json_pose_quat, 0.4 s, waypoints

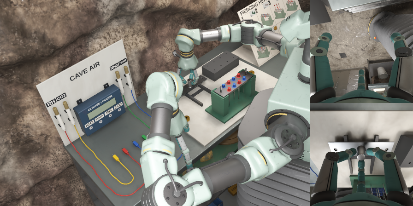R 584 -289 72, 0 0 -100, -77 -63 0, 29, tips 0 -22 147, 20 11 147, -20 11 147. L 324 300 346, 0 0 -100, 0 -100 0, 142, tips 0 82 147, 71 -41 147, -71 -41 147. Base. Camera -70 863 1159, 45 -59 -67, -86 -50 -14
{"right": {"position": [0.584, -0.289, 0.072], "rotation": [0.001, 0.903, -0.429, 0.003], "gripper": 0.029, "thumb": [0.000, -0.022, 0.147], "index": [0.020, 0.011, 0.147], "middle": [-0.020, 0.011, 0.147]}, "left": {"position": [0.324, 0.300, 0.346], "rotation": [0.000, 1.000, 0.000, -0.001], "gripper": 0.142, "thumb": [0.000, 0.082, 0.147], "index": [0.071, -0.041, 0.147], "middle": [-0.071, -0.041, 0.147]}, "base": [0.000, 0.000, 0.000]}

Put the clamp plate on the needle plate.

{"right": {"position": [0.583, -0.289, 0.069], "gripper": 0.003, "thumb": [0.000, -0.013, 0.146], "index": [0.010, 0.006, 0.146], "middle": [-0.010, 0.006, 0.146]}}
